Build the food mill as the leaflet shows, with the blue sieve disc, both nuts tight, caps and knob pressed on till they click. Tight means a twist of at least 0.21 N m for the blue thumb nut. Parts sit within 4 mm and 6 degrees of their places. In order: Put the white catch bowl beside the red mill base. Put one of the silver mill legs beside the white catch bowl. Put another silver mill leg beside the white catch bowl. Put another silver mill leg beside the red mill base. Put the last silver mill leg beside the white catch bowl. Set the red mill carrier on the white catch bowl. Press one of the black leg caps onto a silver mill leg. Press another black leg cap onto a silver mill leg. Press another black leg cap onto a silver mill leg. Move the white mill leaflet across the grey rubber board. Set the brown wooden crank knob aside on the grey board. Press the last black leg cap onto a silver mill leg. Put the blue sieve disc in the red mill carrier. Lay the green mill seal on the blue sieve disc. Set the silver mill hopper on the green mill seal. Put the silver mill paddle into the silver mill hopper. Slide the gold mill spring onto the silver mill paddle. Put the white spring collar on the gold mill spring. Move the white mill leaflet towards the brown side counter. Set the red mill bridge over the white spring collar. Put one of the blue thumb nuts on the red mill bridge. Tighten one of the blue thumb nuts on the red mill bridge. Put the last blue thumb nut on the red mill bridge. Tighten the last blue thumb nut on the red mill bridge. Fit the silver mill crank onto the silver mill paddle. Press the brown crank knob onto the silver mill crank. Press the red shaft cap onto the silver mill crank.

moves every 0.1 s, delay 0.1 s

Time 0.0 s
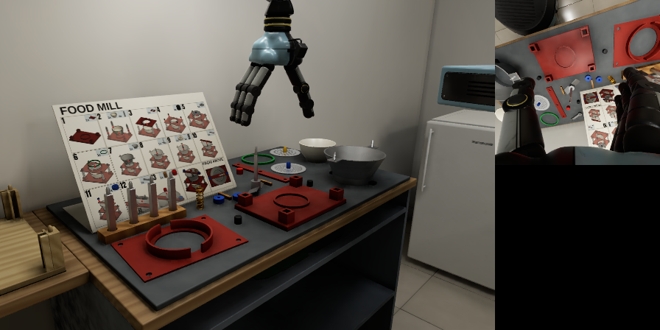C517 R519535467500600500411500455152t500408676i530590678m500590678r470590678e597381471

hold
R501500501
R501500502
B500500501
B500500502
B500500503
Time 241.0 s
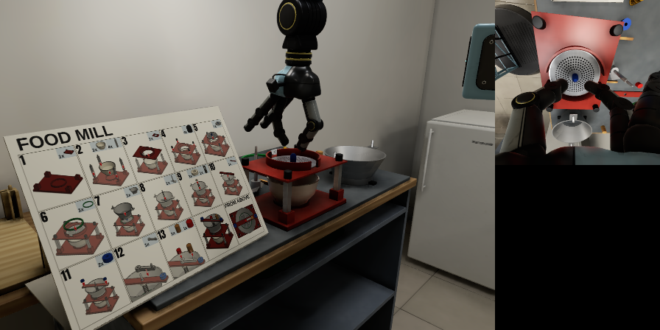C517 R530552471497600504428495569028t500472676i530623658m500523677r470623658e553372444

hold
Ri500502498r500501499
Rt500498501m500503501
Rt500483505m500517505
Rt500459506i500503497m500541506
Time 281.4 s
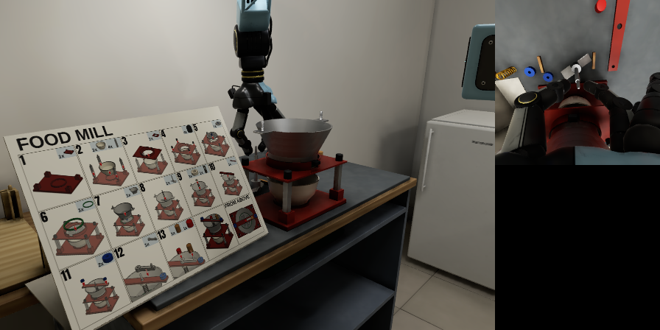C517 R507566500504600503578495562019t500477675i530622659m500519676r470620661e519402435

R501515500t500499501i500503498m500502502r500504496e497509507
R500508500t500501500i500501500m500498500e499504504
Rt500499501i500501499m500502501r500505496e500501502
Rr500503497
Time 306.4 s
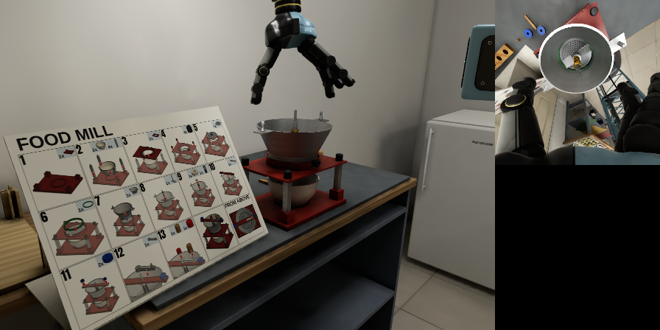C517 R529522472509598485598493516152t500411676i530625657m500586678r470625657e541370406

R464476492499473499500t500510499m500490499
R460489492499469499500t500508499m500490499
R458499491499467499500t500507499m500489499
R459504492499468500500t500506500m500489500
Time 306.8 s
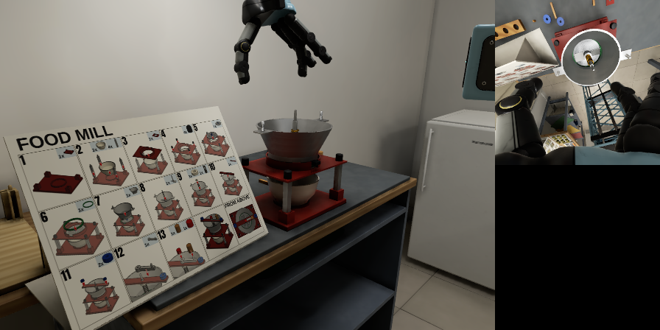C517 R513512468516598489582493557124t500424676i530625657m500571678r470625657e543368399

R460506492499469500500t500507500m500489501
R460506493499468500500t500508500m500489501
R459505494499468499500t500508500m500488500
R460506495499469499500t500509500m500489500
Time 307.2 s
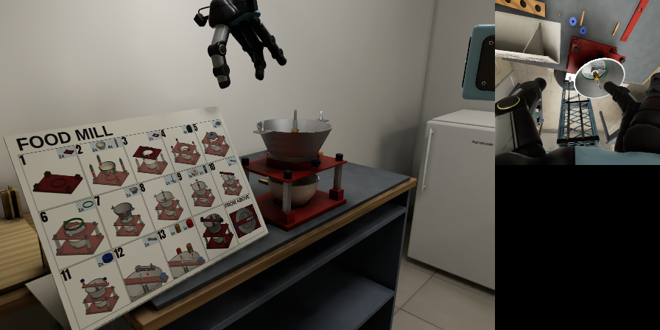C517 R496514464521598496545494589103t500431676i530625657m500558678r470625657e537373398

R461506496500469500500t500509500m500489497
R461506497500468500500t500509500m500489492e486512498
R461505498500468500500t500509500m500489487e486512499
R461506499500469500500t500509500m500490485e487512501
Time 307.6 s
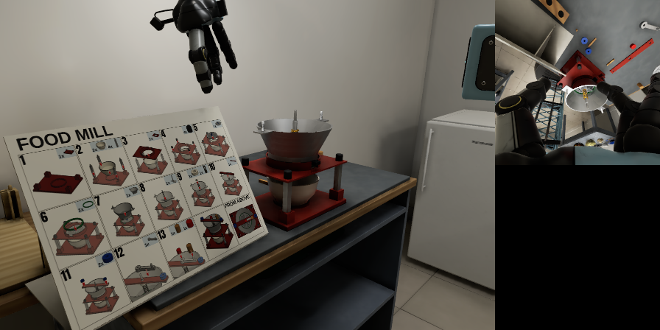C517 R478517462522597506498494600079t500440676i530625657m500543673r470625657e530378398

R462506501500469500500t500509500m500490490
R462505502500468499500t500510496m500496495
R462505503500468499500t500511491m500496499
R463506505501469500500t500511486m500498499
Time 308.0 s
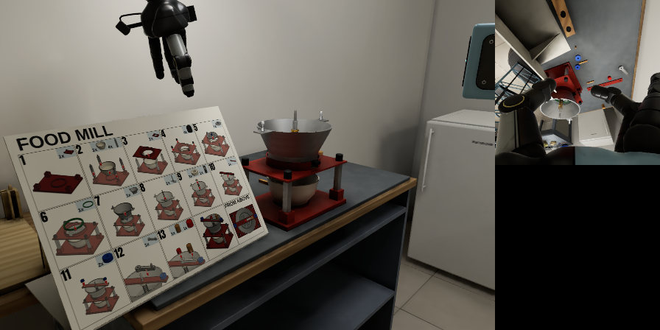C517 R461519463518597515452496588058t500452675i530625657m500533661r470625657e525384400

R463506507501469500500t500510485
R463505507501468500500t500509489
R463506509501468500500t500504500i500498502m500495498r500498502
R464506510501469500500t500495505i500501500m500499500r500499500
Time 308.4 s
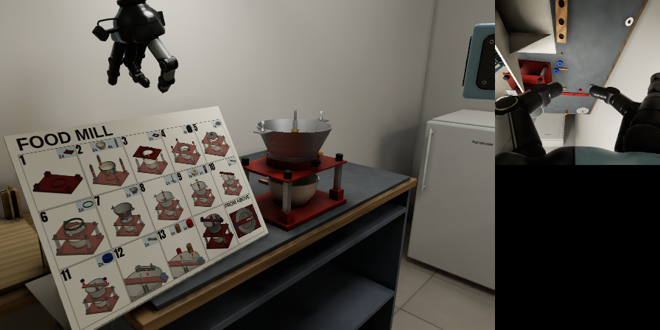C517 R447521465512597522420496560043t500464659i530625657m500531660r470625657e522388404

R465506512501469500500t500497500m500501500
R464505514501468501500t500502497m500502501
R464506515501468501500t500505496r500503497
R464505516501468501500i500499501m500494498r500503497
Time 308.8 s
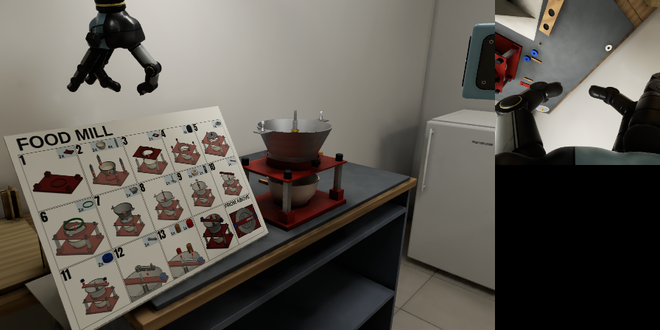C517 R428524470499597526401497510043t500464659i530624657m500530660r470620661e517395414

R465506516501468501500t500499499i500501499m500501500r500505495
R465506517501469501500t500501500i500501499
R465511518501469501500t500501500m500503501r500505496
R465517519501469501500
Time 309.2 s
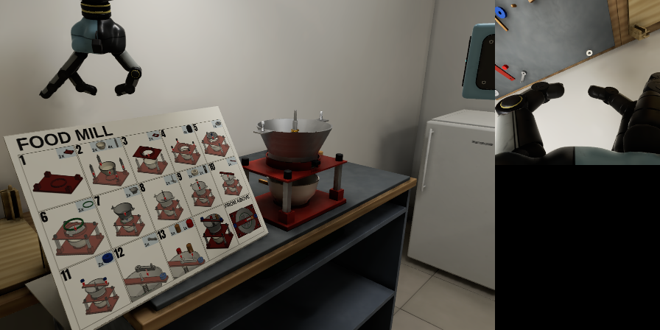C517 R414526476489596524405497468041t500465658i530624658m500529659r470619662e515401424

R468529518501471501500r500505496
R473540516500475502500r500504496
R481549510500483502500r500502498
R490553506500491502500
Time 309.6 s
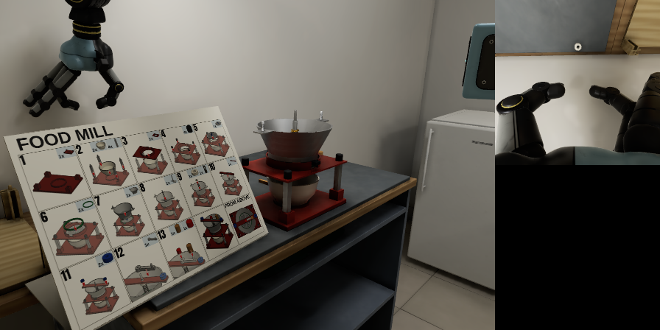C517 R399540483479596517430497429040t500467658i530623658m500530660r470624658e510422440

R496555502500496501500
R500556501500499501500
R501556500
R501555499
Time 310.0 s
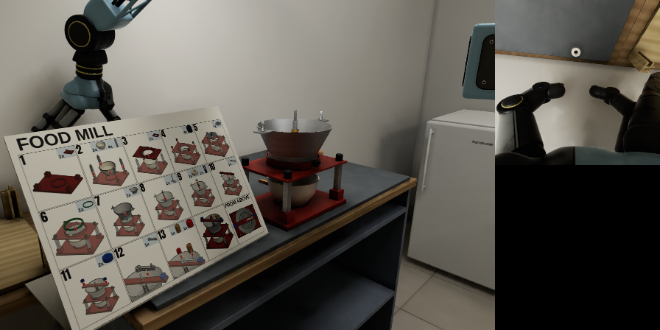C517 R397564484478596516434497425040t500467658i530623658m500530660r470625657e506439443

R501551499
R501546500
R501536500
R501525499
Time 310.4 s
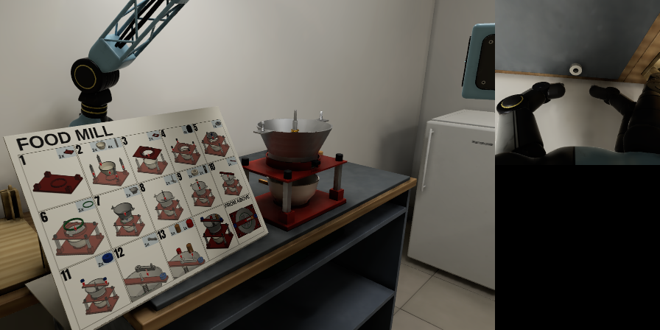C517 R397585484477596516434497425040t500467658i530623658m500530660r470625657e503454444

R501513499
R501505500
hold
hold
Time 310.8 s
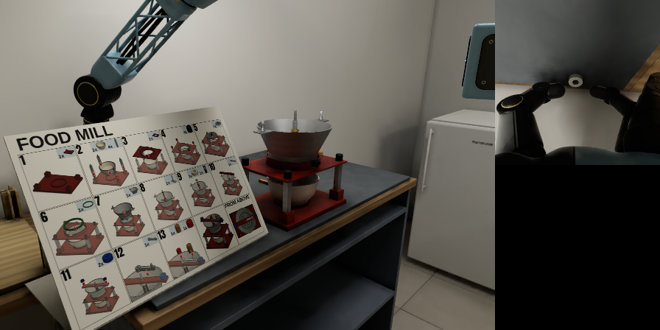C517 R397590484477596516434497425040t500467658i530623658m500530660r470625657e502457443

hold
hold
R499502501
R499504501
R500506500
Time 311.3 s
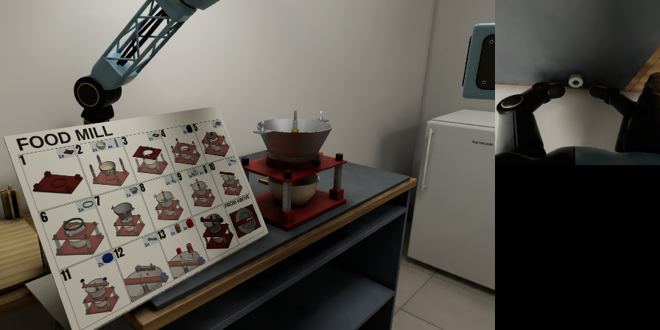C517 R397591484477596516434497425040t500467658i530623658m500530660r470625657e502457443

R500506500
R499505501
R498505502
R498505502
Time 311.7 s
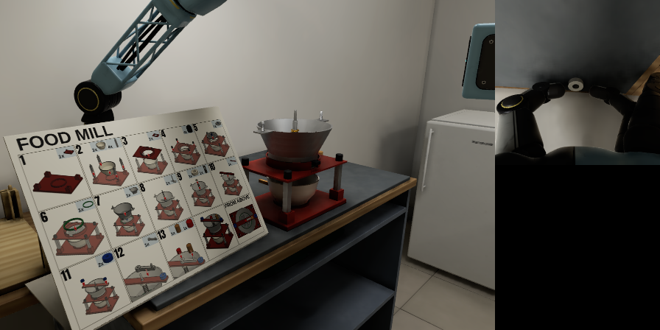C517 R396593485477596516434497425040t500467658i530623658m500530660r470625657e502461444

R500505501
R500504500
R500504500
R500504500
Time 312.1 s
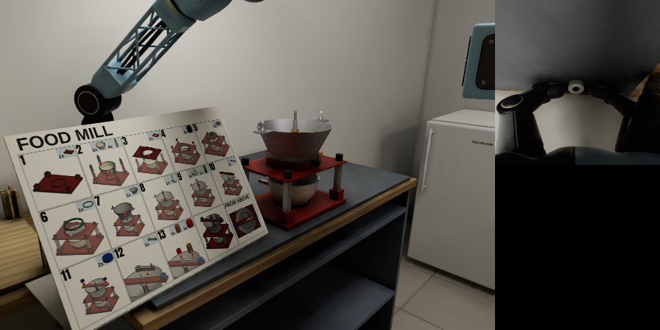C517 R396595485477596516434497425040t500467658i530623658m500530660r470625657e502463444

R500500500
hold
hold
hold
hold
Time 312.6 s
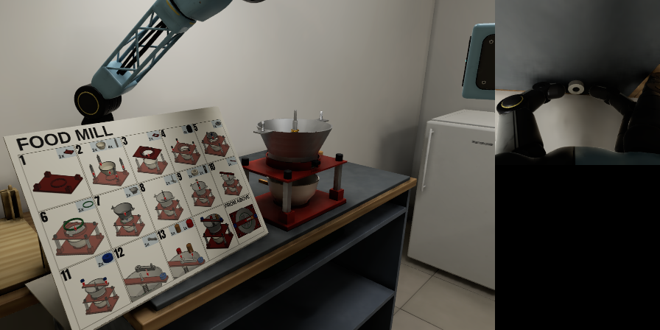C517 R396595485477596516434497425040t500467658i530623658m500530660r470625657e502463444

hold
Rt500502500m500498500
Rt500505500m500495500
hold
Rt500504500m500495500
Rt500503500m500495500
Rt500503500m500495500
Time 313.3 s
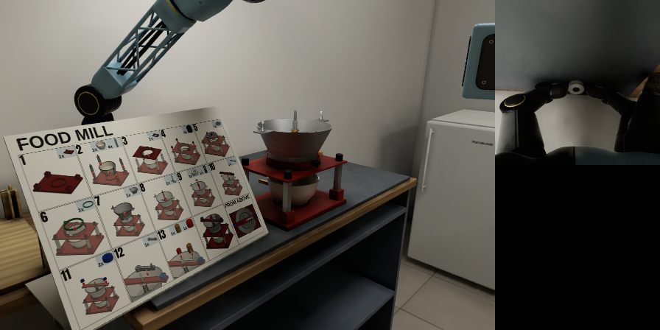C517 R396595485477596516434497425031t500471658i530623658m500526660r470625657e502463444

Rt500503500m500495500
Rt500503500m500495500
Rt500504500m500499500
Rt500500499i500501499m500498499r500499501
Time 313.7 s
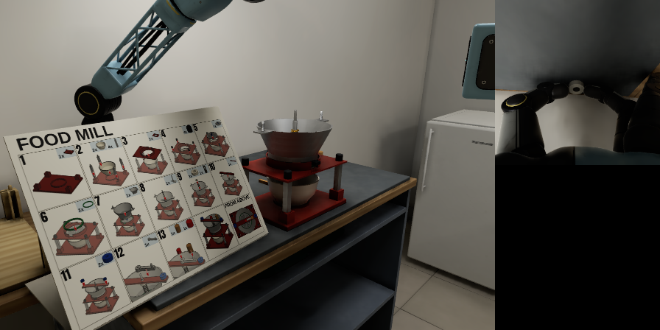C517 R396595485477596516434497425023t500474658i530623658m500520660r470625657e502463444

Rt500501499i500497502m500496498r500494505
Ri500494505r500493506
R500501500t500503499i500494505m500494498r500492506
Ri500494505r500492506
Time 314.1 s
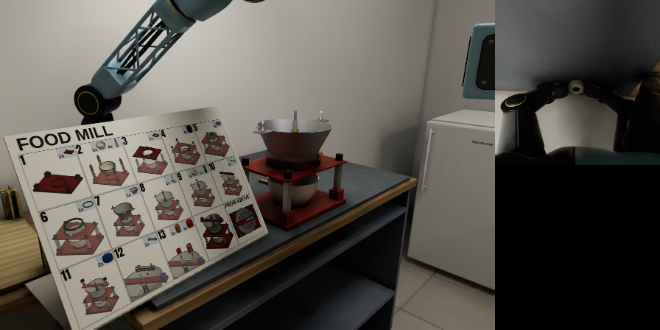C517 R396595485477596516434496425022t500474658i530620662m500519660r470618662e502463444

Rt500504499r500492506
Ri500494504r500492505
Rr500493505
R501501501i500494505r500494503
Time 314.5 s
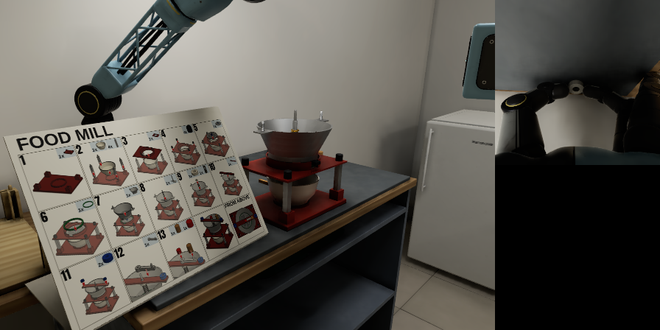C517 R396595485476596515434496425022t500474658i530619662m500519660r470609669e502463444

Rr500495503
hold
hold
Ri500504496r500505497
Rr500505497
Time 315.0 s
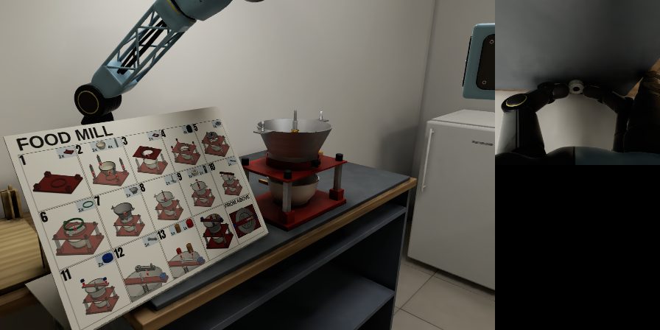C517 R396595484476596515434496425021t500474658i530618663m500519659r470604672e502462444

R501502502i500504496
Rr500504497
Rr500504497
Rr500504497
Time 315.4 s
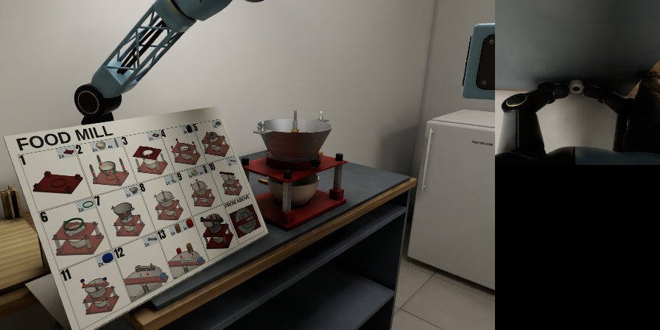C517 R396595485476596516434496425021t500475658i530619662m500519659r470610668e502463444

Rr500504497
Rr500504497
hold
hold
R501498501
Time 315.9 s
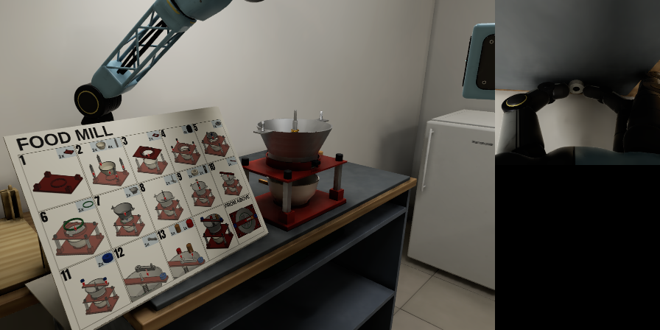C517 R396595485476596516434496425021t500475658i530619662m500519659r470615664e502463444

R501494501
R500492501r500504497
R501490500i500503497
R506484500r500504497
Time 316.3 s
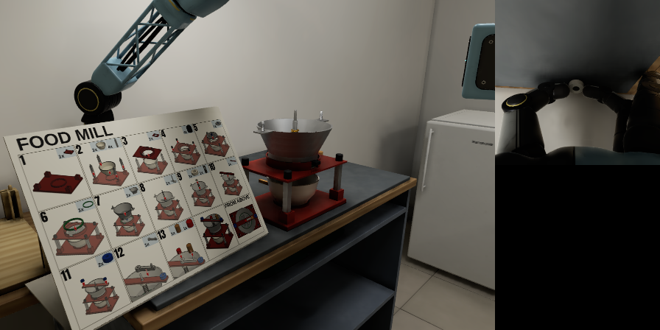C517 R396592485477596516434496425020t500475658i530617663m500519660r470617663e502459444

R513476502500499500500i500503497r500503497
R524471510500498500500i500503497r500503498
R535470519500497500500
R542473525500496499500i500504497r500501500
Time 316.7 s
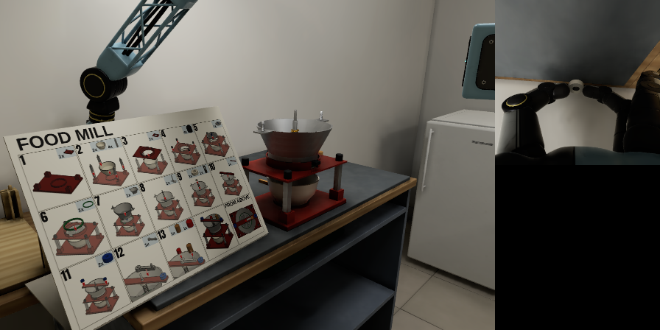C517 R404582488476596516435497424020t500475658i530615665m500518660r470621659e507441448

R545476526499495499500
R546479525499495499500
R548480524499495499500
R549481522499495499500
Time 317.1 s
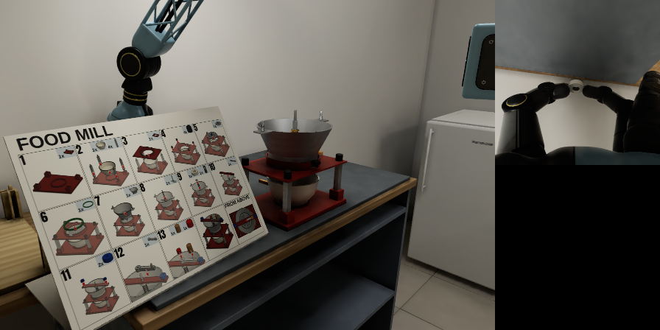C517 R423572499475596515441497419020t500475658i530618663m500518660r470621660e519424459

R549480520499495500500
R550480518500495500500
R551479514500495499500
R551479510499494499500
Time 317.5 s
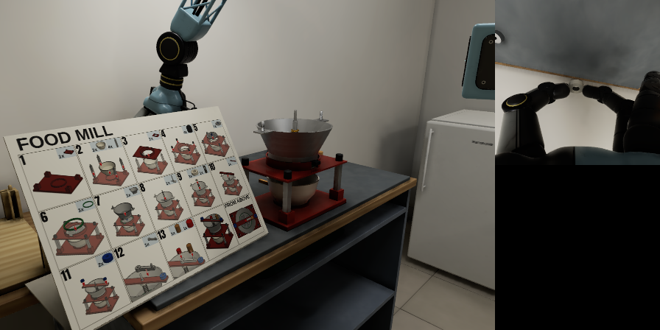C517 R441564507474596513447497415020t500475658i530619662m500518660r470621660e531412467

R550478506499494499500
R551478502499495499500
R551477496499494499500
R550478490499494499500
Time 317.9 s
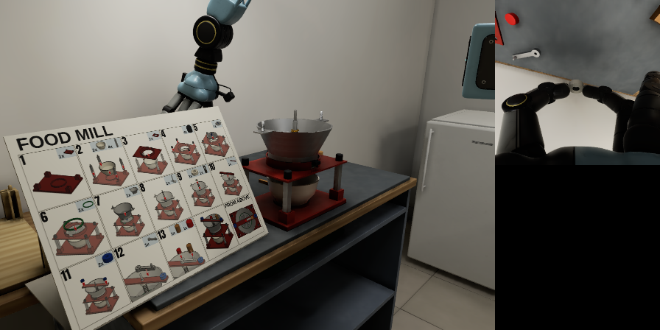C517 R464555510473596511454497411020t500475658i530619662m500518660r470621660e548398473

R550478486499494499500
R548478481499494500500
R546479478499495500500
R545480474499495499500
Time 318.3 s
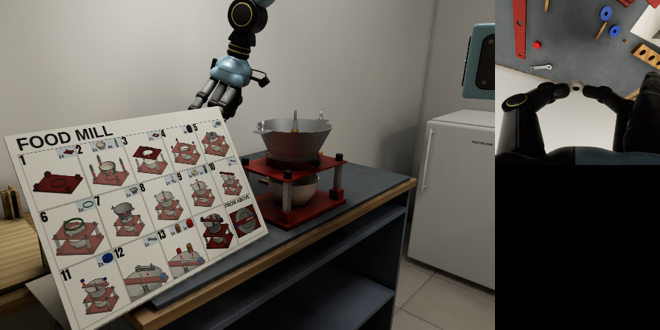C517 R488544503472596508463497407020t500475658i530619662m500518660r470621660e569381472

R543480471499495499500
R541480468499495499500
R540480467499495499500
R539482465499495500500
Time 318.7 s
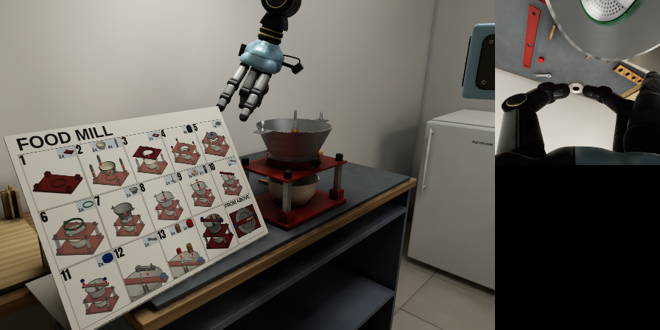C517 R505536492472596506470497405020t500475658i530619662m500518660r470621660e580372466

R538483464499495500500
R536486466499495499500
R532490470499495499500
R522499478
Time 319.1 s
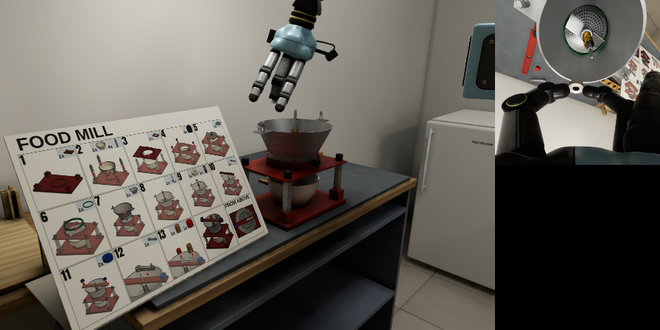C517 R522529478472596504477498403020t500475658i530619662m500518660r470621660e594361457

R513506487499498500500
R505507494
R502503498
hold
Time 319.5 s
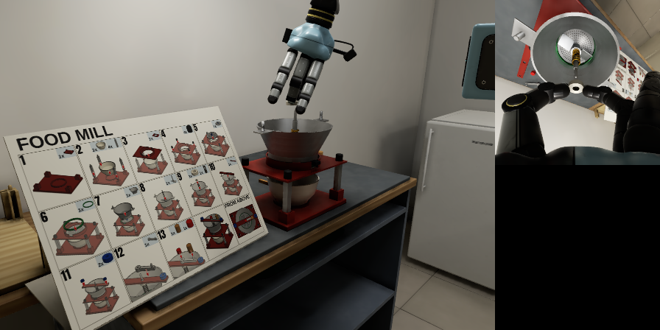C517 R529530471472596503480497402020t500475658i530619662m500518660r470621660e597359455

hold
hold
hold
hold
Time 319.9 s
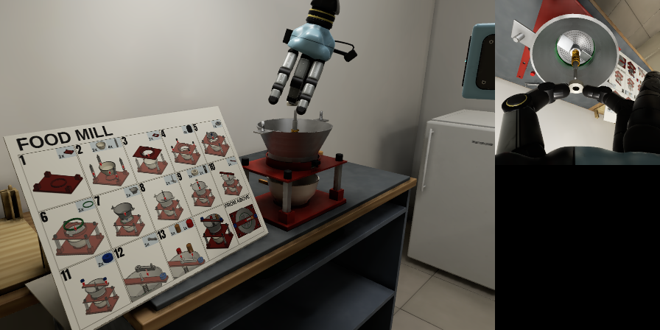C517 R529530471472596502480497402020t500475658i530619662m500518660r470621660e597360455

R501501500
R502503500
R504503499
R504503499
R503503500
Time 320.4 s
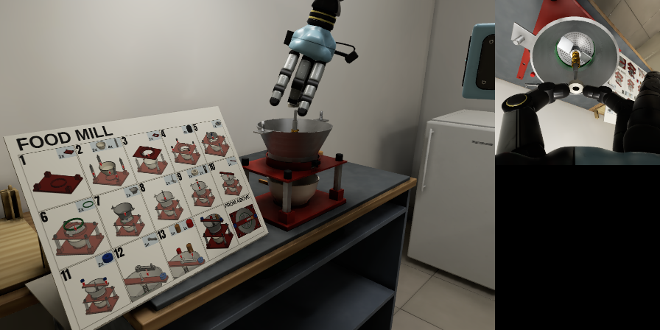C517 R530531471472596502480497402020t500475658i530619662m500518660r470621660e597360456

R501504500
R500504500
R500504500
R500505500
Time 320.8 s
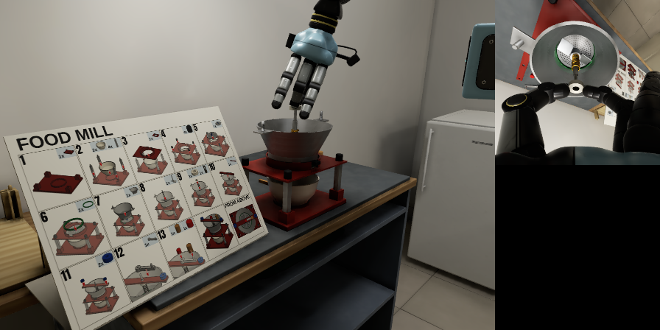C517 R530533471472596502480497402020t500475658i530619662m500518660r470621660e595361456

R500505500
R500505500
R500505500
R500505500
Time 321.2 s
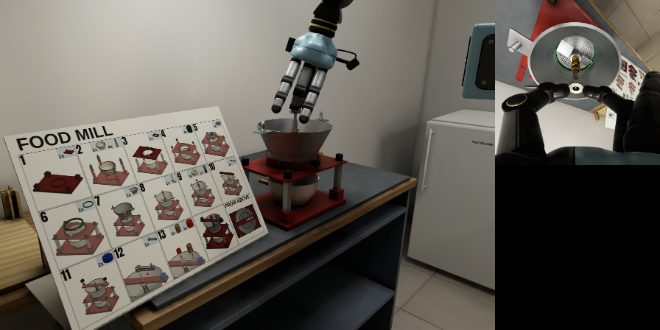C517 R531535471472596502480497402020t500475658i530619662m500518660r470621660e592362457

R500506500
R500506500
R500505500
R500505500
